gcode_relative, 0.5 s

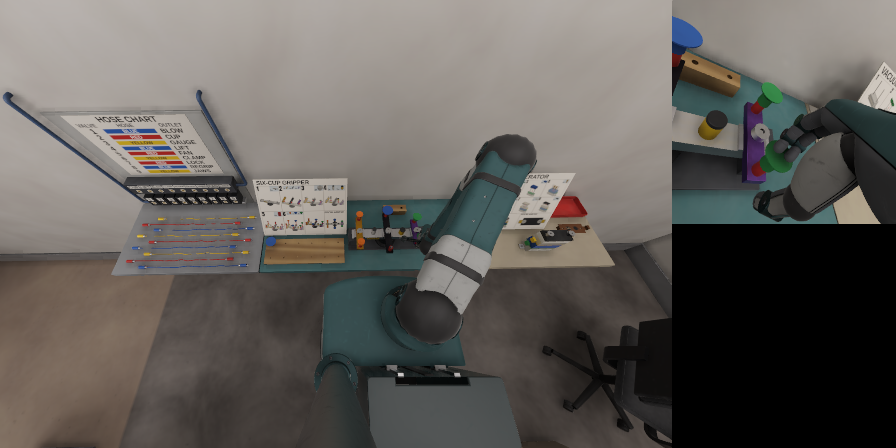R 401 -194 139, 3 -2 -100, 85 -53 4, 45, tips 15 16 125, 24 76 125, 6 76 124. Head 0 62. Camera 1 174 1037, 47 0 -88, 0 -100 0

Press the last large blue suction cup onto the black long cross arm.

G91 G1 X1.4 Y73.9 Z35.7 A0.0 B0.1 C10.4 S61.3
M100 (thumb) -0.2 -6.7 0.0
M100 (index) -1.0 6.8 0.2
M100 (middle) 0.5 7.8 0.6
